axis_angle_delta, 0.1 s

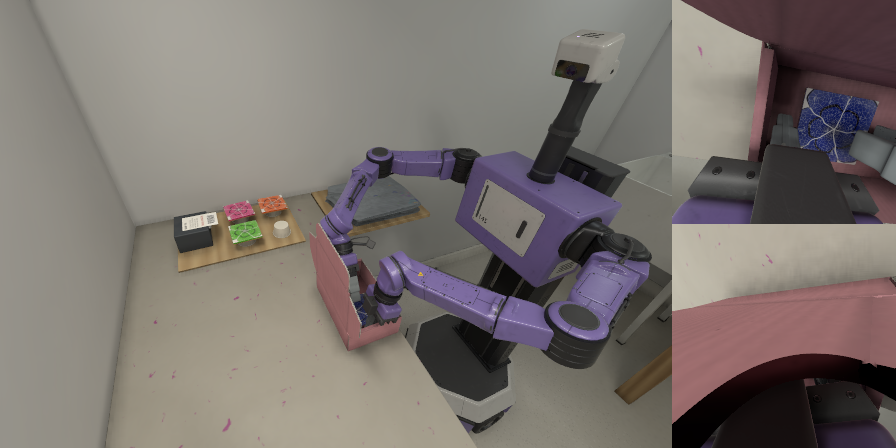R 578 -52 859, 1 57 -82, 0 -82 -57, 60. L 569 57 838, 24 1 -97, 0 -100 -1, 0. Base. Camera 864 459 1562, -33 -72 -61, -92 39 3

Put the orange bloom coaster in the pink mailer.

right position: 0.1 -0.4 0.6; rotation: -0.14 0.98 0.16 0.2
left position: 0.1 0.0 -0.7; rotation: 0.22 0.86 0.45 0.2
base: 0.0 0.0 0.0
